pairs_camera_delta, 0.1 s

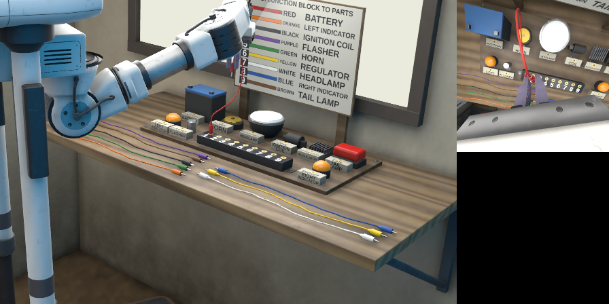R 12 -247 2003, -2 87 49, 97 14 -20, 11. Base. Camera 727, 5 -93 -36

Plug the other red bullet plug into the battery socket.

position x=-31 y=-6 z=+44 rotation rx=+6.9 ry=+7.0 rz=+0.1 grip=-11 | base forward=+0 left=+0 turn_left=+0.0
